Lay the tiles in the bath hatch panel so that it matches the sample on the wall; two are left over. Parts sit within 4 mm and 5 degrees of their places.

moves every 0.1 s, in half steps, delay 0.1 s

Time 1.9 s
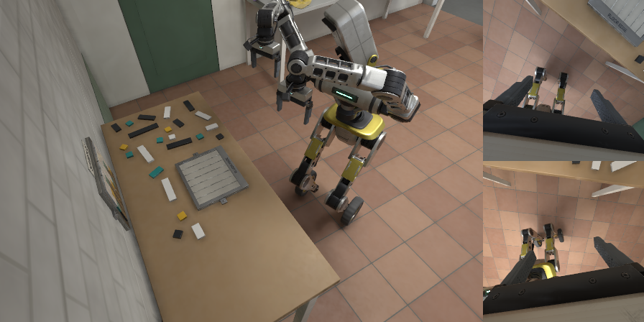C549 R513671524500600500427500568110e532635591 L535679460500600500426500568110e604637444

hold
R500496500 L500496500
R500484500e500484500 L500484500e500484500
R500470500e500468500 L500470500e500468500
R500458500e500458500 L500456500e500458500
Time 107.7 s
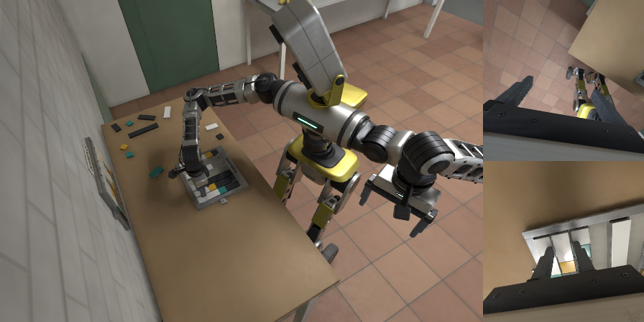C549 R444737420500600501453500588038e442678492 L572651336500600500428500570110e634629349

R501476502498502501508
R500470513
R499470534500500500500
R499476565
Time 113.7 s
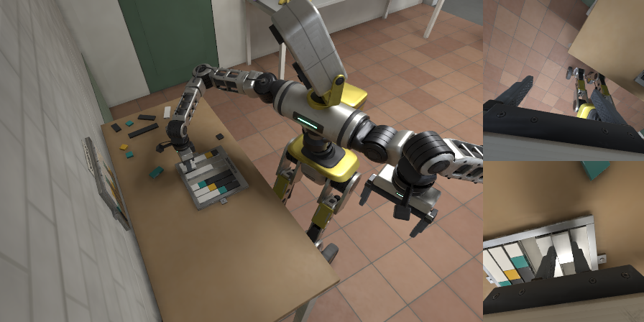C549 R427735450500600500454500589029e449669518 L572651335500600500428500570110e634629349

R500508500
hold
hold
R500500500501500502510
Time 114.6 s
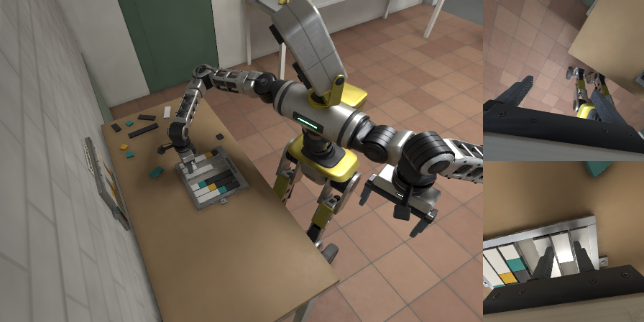C549 R428737450500600500453500588038e449669518 L572651335500600500428500570110e634629349

R500476500500500500504
R503472501
R507470501499500498511
R521454505
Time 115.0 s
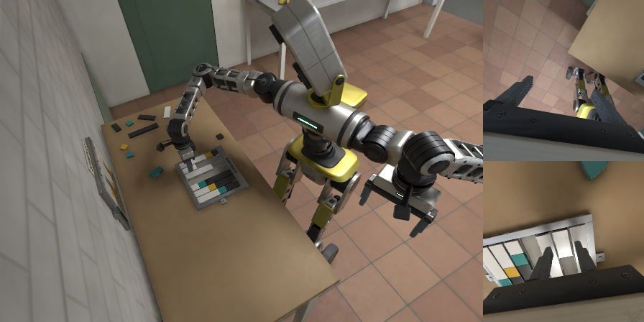C549 R428732450500600500453500588052e449668518 L572651335500600500428500570110e634629349

R534434510500500500512
R554418513
R567412518502500499505
R575416520
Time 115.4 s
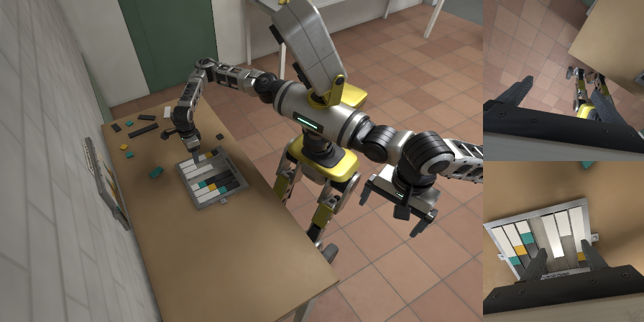C549 R437717453500600500453500588070e452664523 L572651335500600500428500570110e634629349

R573426519
R556446514
R537466511
R518484504
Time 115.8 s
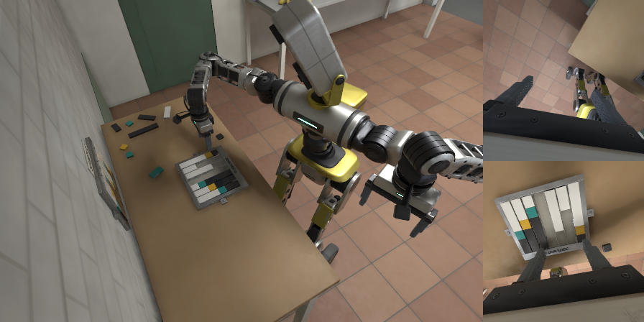C549 R451703456499600500453499588070e455660527 L572651336500600500428500570110e634629349

hold
hold
hold
B500500502
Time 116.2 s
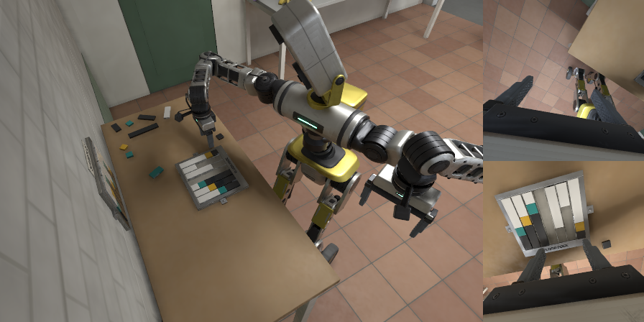C549 R452702457500600500453500588070e455660527 L572651335500600500428500570110e634629349

B499500507
B498500514
B497500522
B496500531
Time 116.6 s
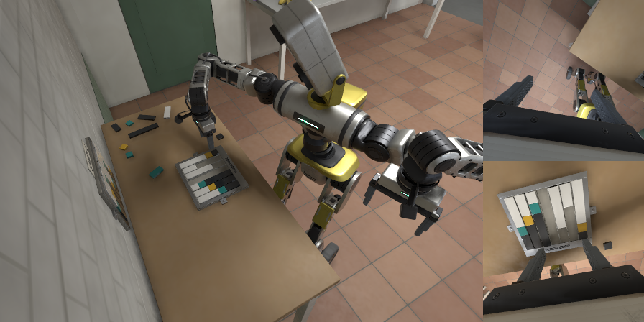C549 R452702454500600501451500587070e454660525 L575651336500600500426500568110e636629351

B495500538
R502500499 B494500545
B493500551
B492499557
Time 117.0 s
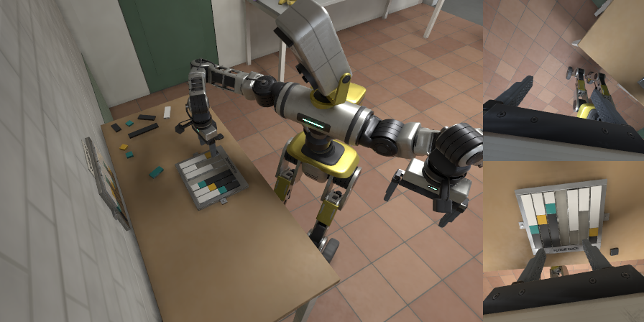C549 R454702442500600501441500580070e447660514 L590651340500600500419500558110e648629361

R499500498 B491499562
L501500502 B490499568
B490500572
B490500576
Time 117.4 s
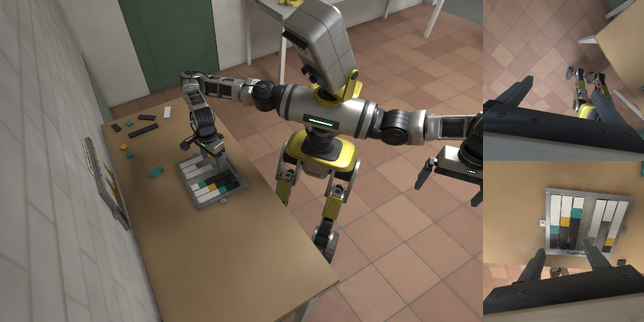C549 R460702424500600501426500567070e440660495 L614651351500600500409500541110e666629382

B489499579
R500500500500498500500 B489499581
B489499583
B489499584
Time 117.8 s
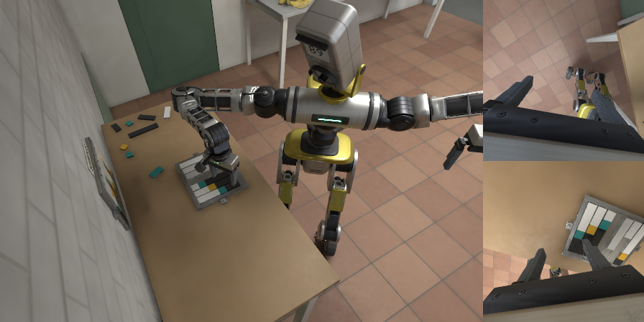C549 R472702405500600501412500547070e436660469 L639651370500600500402500519110e682629412

B488499584
L500500500 B488499583
B489499582
B489499580
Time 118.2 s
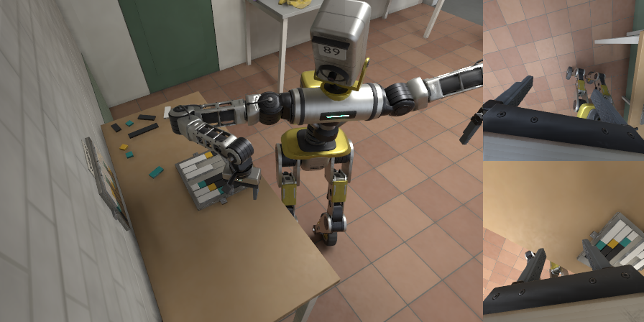C549 R489702388500600501403499524070e438660440 L659651396500600500400500493110e690629448

B490499577
B490499574
B491500570
B491500565
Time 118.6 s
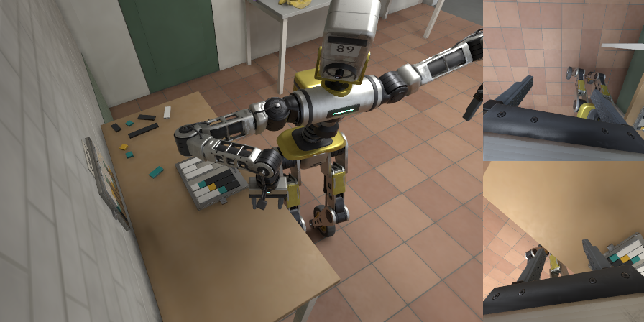C549 R508702376499600501400499501070e446660415 L672651423500600500404500471110e690629481

B492500559
B492499553
R498500501 B493500547
B495500541
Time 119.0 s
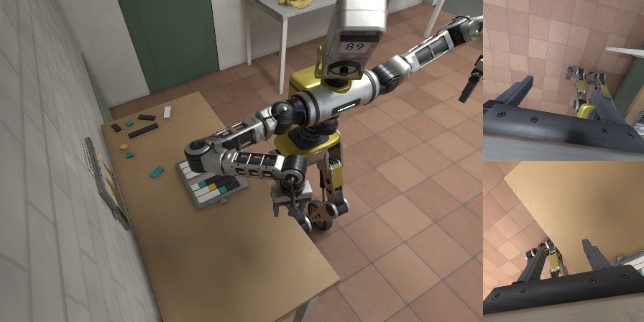C549 R524702371499600501401499484070e457660398 L677651446500600500411500455110e685629507

B496500533
B496500526
B497500518
R498500501 B499500511
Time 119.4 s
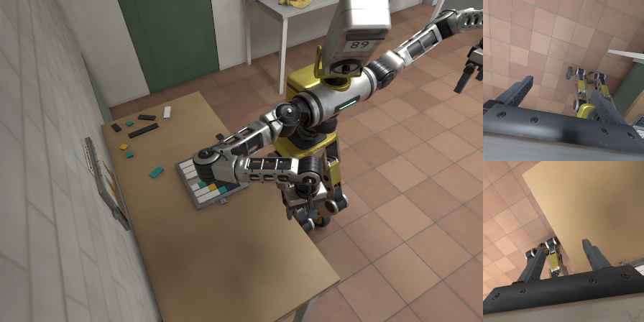C549 R533702370499600500403499474070e464660389 L678651458500600500416500446110e680629521

R497500499500502500500 L501500497 B499500503
B494500497
B486500493
L497498504 B477500491
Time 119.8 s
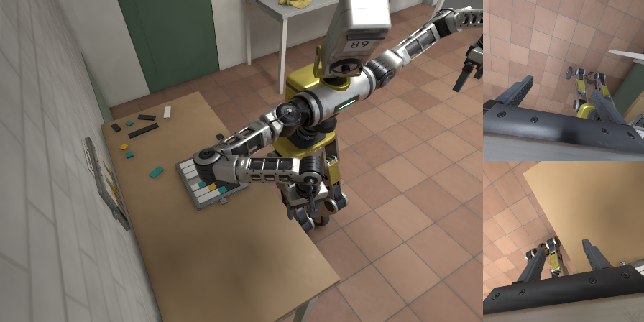C549 R532702371499600501403499475070e465660389 L678651459500600500416500446110e678629524

B469500488
R501500502 B461500484
B454501481
B448501479
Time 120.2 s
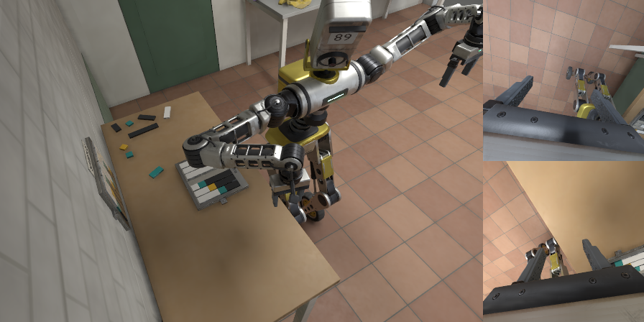C549 R520702384499600501402499479070e455660403 L669651467500600500414500449110e673629530

L498500501 B443501476
R498500501 B438502474
B434502473
B432502472
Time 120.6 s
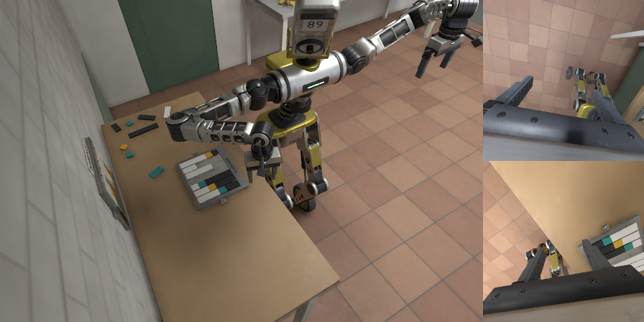C549 R501702410499600501401500486070e438660432 L655651481500600500410500456110e664629543

B430502470
B429502470
B429502471
B431502471
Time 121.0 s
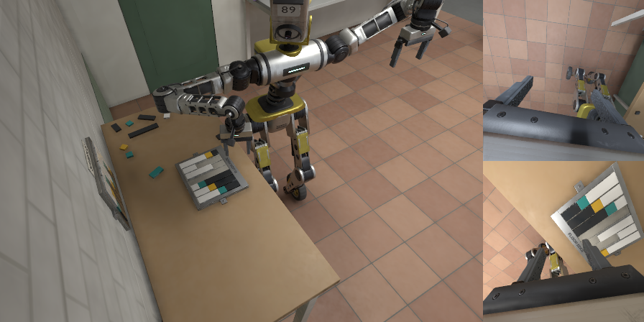C549 R482702438500600500400500494070e419660470 L642651497500600500407500463110e655629560

B433502472
B436501473
B441501475
B446501477
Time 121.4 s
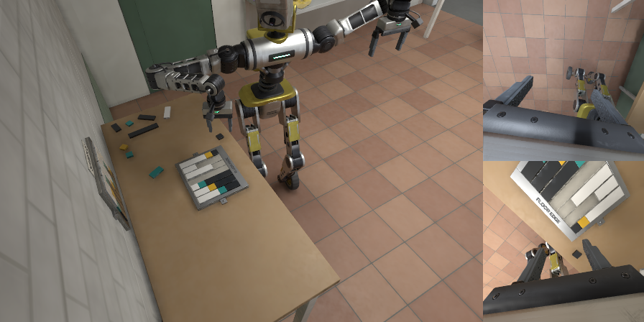C549 R465702470500600500400500502070e404660507 L628651516500600500404500471110e647629577

B452501480
B458501483
R502500499 L502500499 B465501486
B473500489
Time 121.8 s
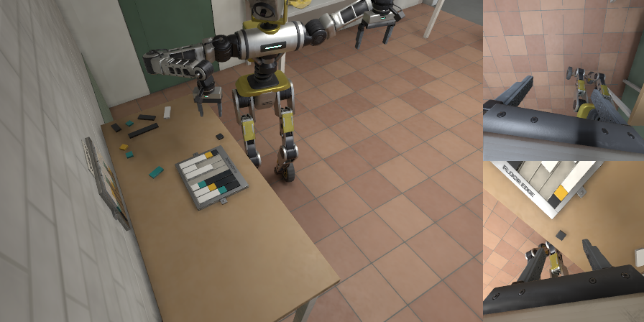C549 R452702497500600500400500509070e396660535 L619651532500600500403500478110e642629590

B481500492
B490500495
hold
hold
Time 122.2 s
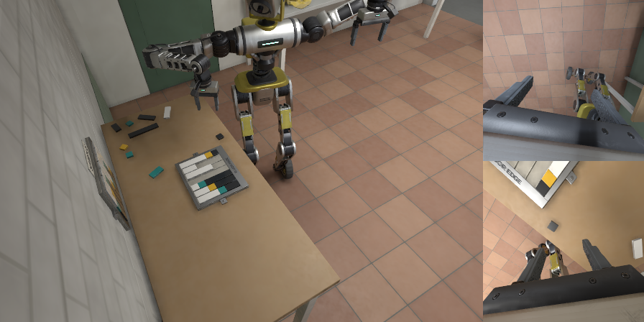C549 R449702505500600500401500511070e393660547 L617651536500600500402500480110e640629596

hold
hold
hold
hold
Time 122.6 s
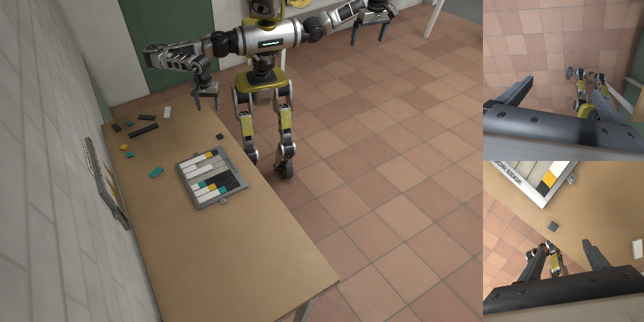C549 R449702505500600501401499511070e393660547 L617651536500600500402500480110e640629595

hold
B503500494
B509500482
B515500467
R499502498 B521499454
